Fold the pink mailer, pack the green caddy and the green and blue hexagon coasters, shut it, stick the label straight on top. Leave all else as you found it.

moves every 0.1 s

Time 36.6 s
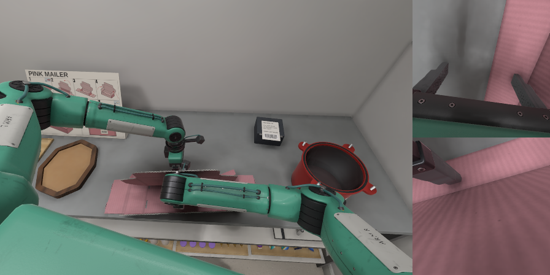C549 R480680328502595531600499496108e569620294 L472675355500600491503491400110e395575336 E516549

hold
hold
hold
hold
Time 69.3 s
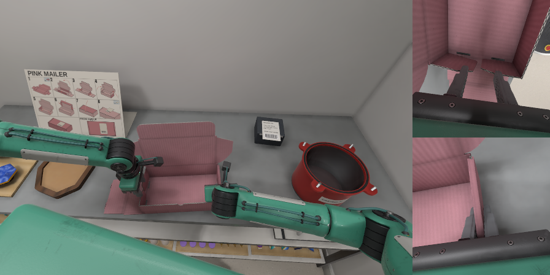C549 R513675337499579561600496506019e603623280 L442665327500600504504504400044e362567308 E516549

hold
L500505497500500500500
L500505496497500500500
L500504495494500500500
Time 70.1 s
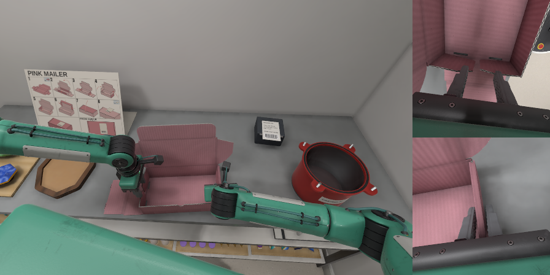C549 R513675337500579562600496506017e603623280 L442665327501600497504497400044e362566308 E516549

L500501496494500501500
hold
hold
hold
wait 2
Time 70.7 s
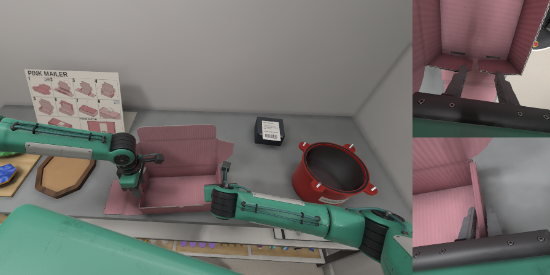C549 R513675337500579562600496506017e603623280 L441664326500600492504492400048e363566309 E516549

R501499499500500500497
hold
R501500499500500500497
hold
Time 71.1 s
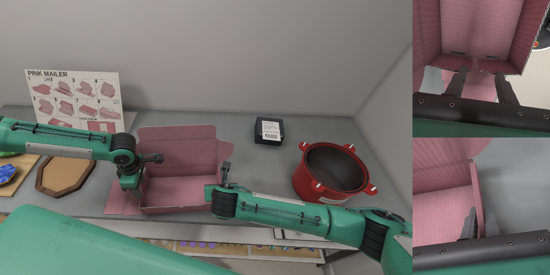C549 R513675337500579562600496506012e603623280 L441664326500600492504492400048e363566309 E516549

R501500499500500500497
hold
R501499499
hold
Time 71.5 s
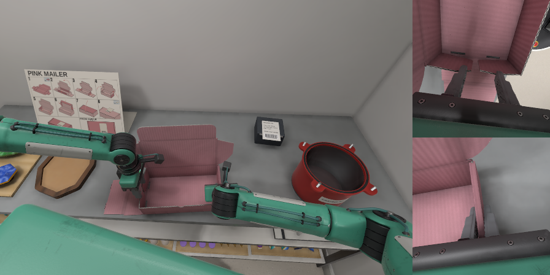C549 R513675337499579562600497506010e603623279 L441664326500600492504492400048e363566309 E516549

R501499500500501499497
hold
R501502500
R501505500e498499502
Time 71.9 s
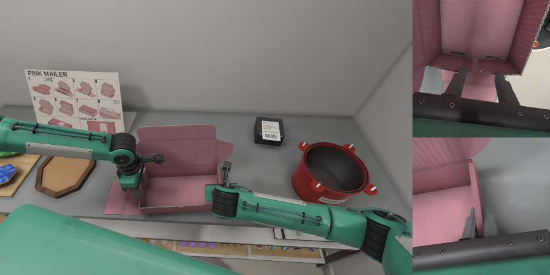C549 R513675337499579561600497506009e603623279 L441664326500600492504492400048e363566309 E516549

R501508499
R501510499
R501513499
R501516499 L500502499
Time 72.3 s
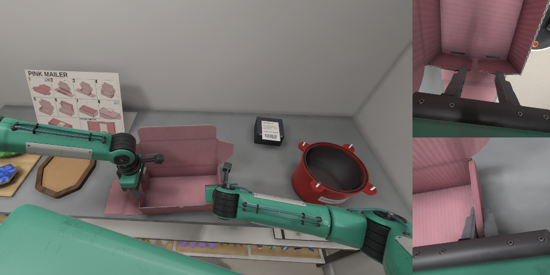C549 R513676337498579562600498506009e603623280 L441665326500600493504493400049e363566310 E516549

R501517499
R501519499
R501519500
R501517500
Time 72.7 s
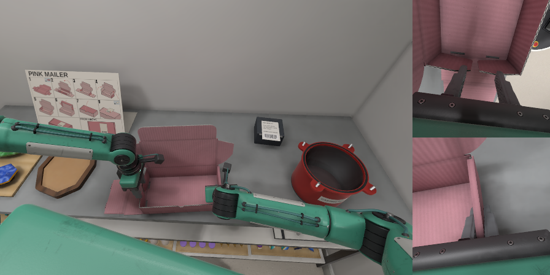C549 R513678338498580561600498506010e603624280 L441665327500600493504493400049e363567310 E516549

hold
hold
R501507500503502496508 L499490498504498500500
R502499500503502495523e493500505 L497480497507495500500
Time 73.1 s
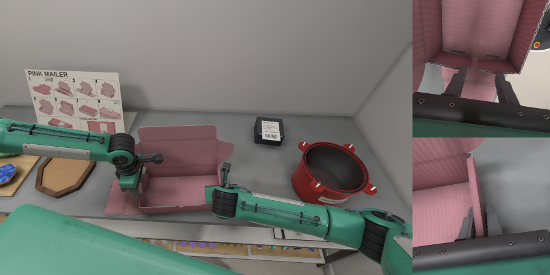C549 R514678337500580560600496506028e603624279 L441662326500600496506496400049e362566308 E516549

R500493499 L486479497506484500500
R498488498503501500508 L475485496503473501497
R498479493496501502500 L471492496502467500500
R499471489487501502503 L472496497501466500496
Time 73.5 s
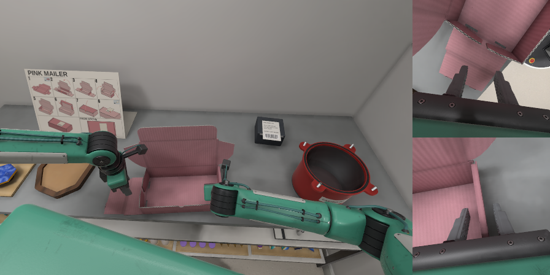C549 R513671335500582557600496505044e603622281 L431657325500600501544501410042e354563296 E516549

R497463486479501502500e496483517 L473500498500466500500
R490460484475501502522e487482523 L474504500500467500493
R472472488480500501500e469490524 L475506502500467500500
R455490494488500500516e454500521 L475507501500467500493
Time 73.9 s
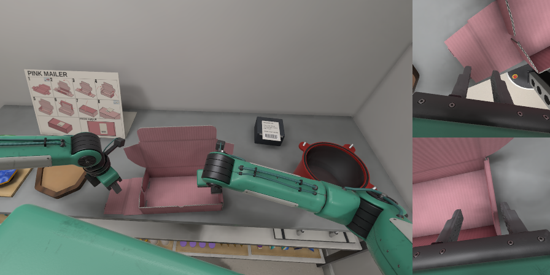C549 R505658330499595530600499505076e597617289 L420659325500600500582500443028e349561285 E516549

R452508498491500500500 L476507501500466499500
R461522498492500500500 L476509501500466500493
R479537499492500500500 L475512501501467500500
R495545499492500500500 L472517501501469500500
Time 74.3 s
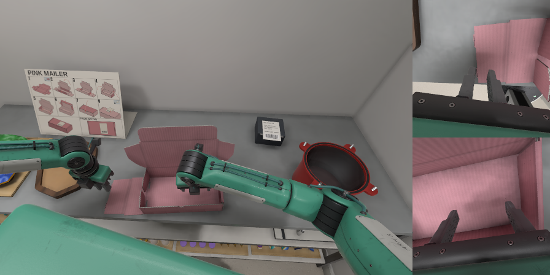C549 R492673330500599516600499504081e579622290 L408665326500600501600500495021e347560277 E516549

R501531499495500500500 L471527500500479500500
R501511499 L473534499500490500500
L483524498500496500500
hold
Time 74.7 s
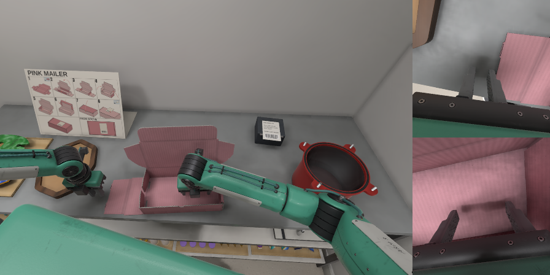C549 R492676330501599515600499504081e579623289 L400675326500600500600500505021e347560278 E516549

L501499499
hold
hold
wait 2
R501499499
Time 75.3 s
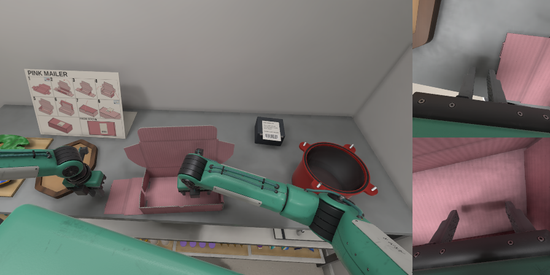C549 R492675330500599515600499504081e579623289 L400674326500600500600500505021e347561278 E516549

hold
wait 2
R501506500 L502506499
R501513501 L503513499
R501516502e497501499 L503517499
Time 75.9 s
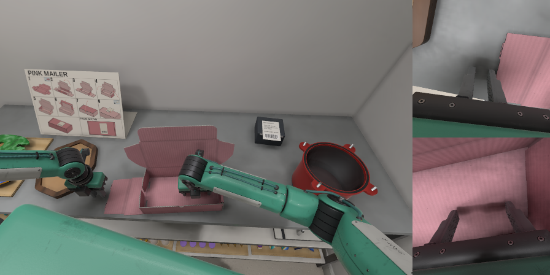C549 R492678331500599515600499504081e579624289 L400677326500600500600500505021e348562281 E516549

R500514502 L503515500
R500508501500499500500 L502508500
R501508500 L501504499
hold
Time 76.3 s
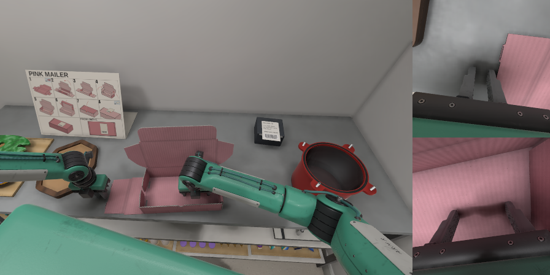C549 R491681332500599515600499505080e578624290 L401681327500600500600500505020e349563285 E516549

hold
R501508500500500500500 L503502499
L505500499
L508499500
L509499500
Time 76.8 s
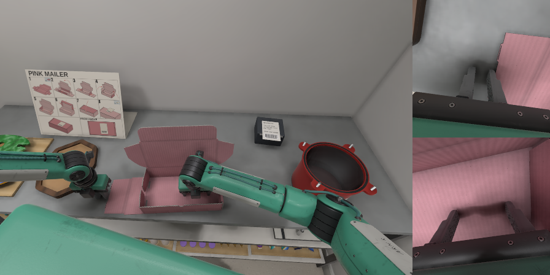C549 R492681332500599514600499505080e578624290 L402681327500600500600500505020e349563285 E516549

L507495500
L505490500501500499500
L506483500501500496500
L509478500501500494500
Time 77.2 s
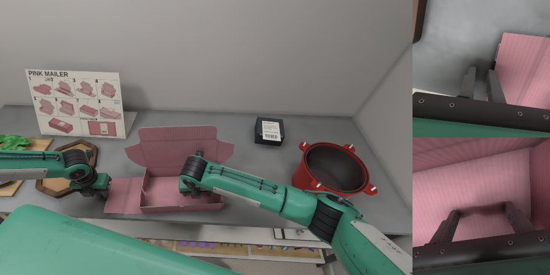C549 R492681332500599514600499505080e578624290 L403677327501600500600499505020e349562283 E516549

L514476500501500490500
L519479500501501486500
L524486500501501484500
L528495500501501484500
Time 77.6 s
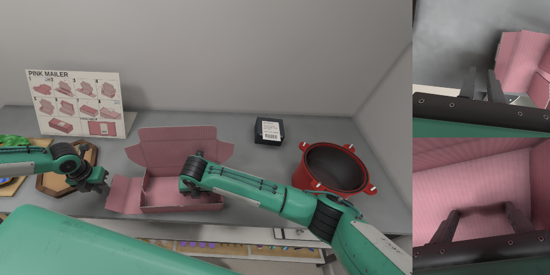C549 R492681332500599514600499505080e578624290 L409669327517598502598482505020e346559276 E516549

L529505500500501489500
L524512501500500496500
L516517501500500501500
L509518500500500502500
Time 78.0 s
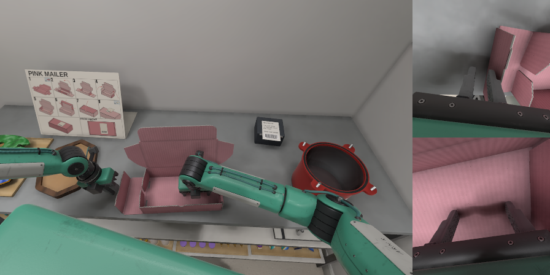C549 R492681332500599514600499505080e578624290 L418673328526597502597474505020e348562283 E516549

L506508499
L506493500500500499504
L509484500500500497500
L512481500500500496510
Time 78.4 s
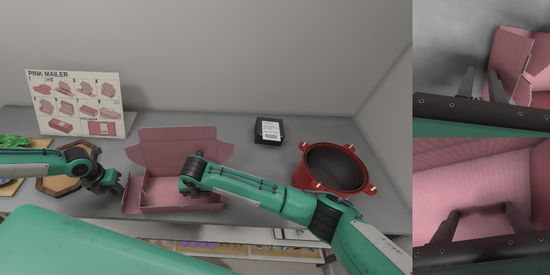C549 R492681332500599514600499505080e578624290 L421673328526596502596474505024e349562283 E516549

L516480500
L519481500500500499511
L522483500
L525486500501500499510
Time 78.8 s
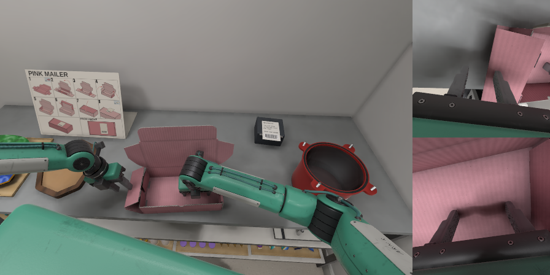C549 R492681332500599514600499505080e578624290 L428665328528596502596472505043e349562284 E516549

L527489500e506501517
L527493500500501500507e509502522
L526495501e511504523
L523498500e510505520
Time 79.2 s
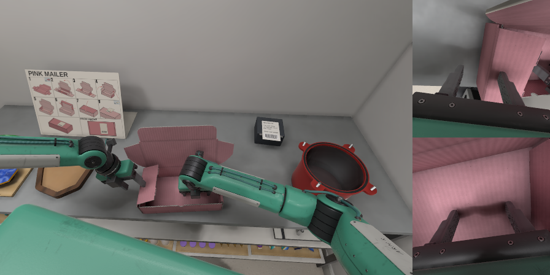C549 R491680332500599514600499505080e578624290 L439662328529596502596471505060e352563292 E516549

L514498500e506502512
hold
hold
L501500499
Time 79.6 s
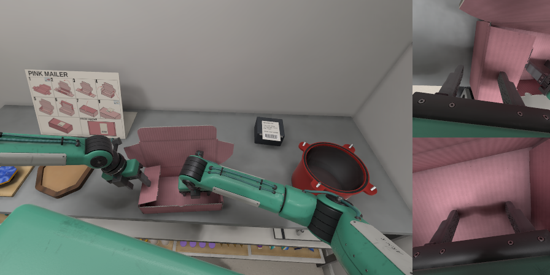C549 R491680332500599514600499505080e578624290 L442661329529596502596471504060e353563294 E516549

hold
L502501500500500500503
L510507501503499499500
L518513502506498499494
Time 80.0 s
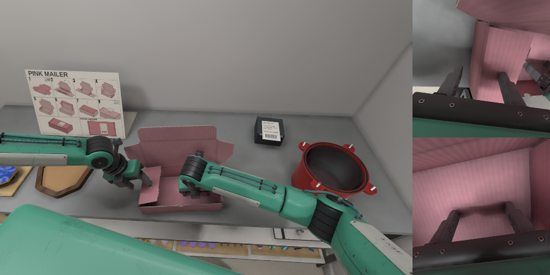C549 R492680332500599514600499505080e578624290 L444663329530595504595470505062e354564296 E516549

L516514502509497503500
L508511503513497507494
L502509503515496509500
L500508502515496510494
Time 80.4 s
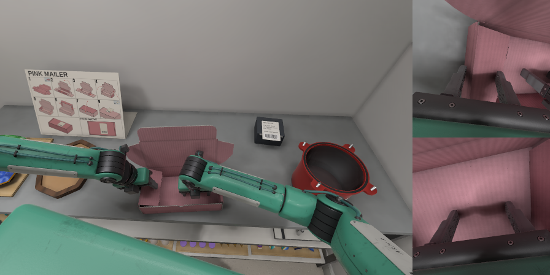C549 R491680332500599514600499505080e578624290 L447668330521595521597477505050e358569302 E516549

L498508503515497510500
L498508503515498509494e513515514
L497507503515498508500e513515513
L498507503516499508494
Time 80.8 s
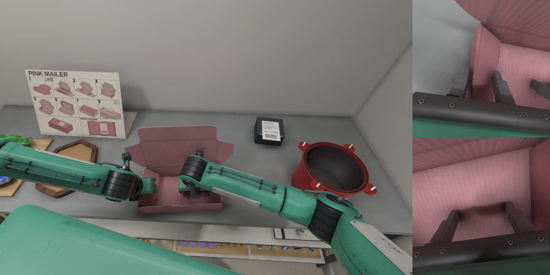C549 R491680332500599514600499505080e578624290 L446670331507590543599490505039e363575308 E516549

L496507503516499508500
L496507503515499508494
L494507502511500509500
L493508501505500509494
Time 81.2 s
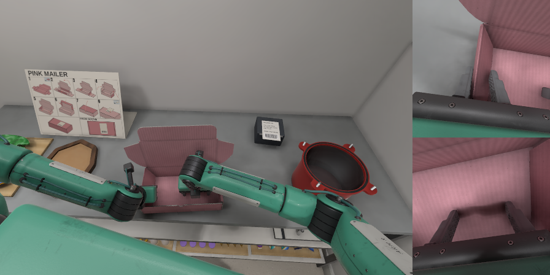C549 R491680332500599514600499505080e578624290 L444673333496579561600501505028e368583311 E516549

L493506500501500507500
L496504500500500504494
hold
L498503500500499501494
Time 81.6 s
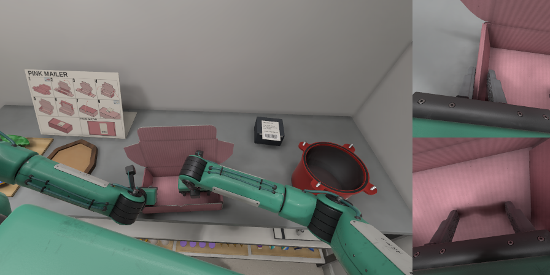C549 R491680332500599515600499505080e577624290 L443673333493578562600506504021e369584312 E516549

hold
hold
L499502500499500503494
hold
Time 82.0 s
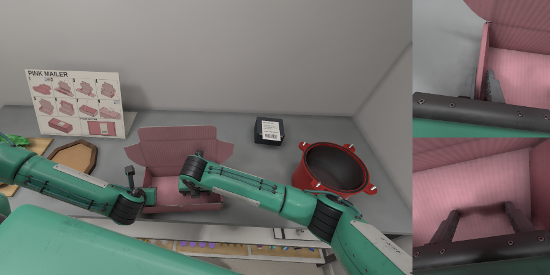C549 R491680332500599514600499505080e578624290 L443674333493578562600505505017e369584312 E516549

hold
hold
L499501500500499502494
hold
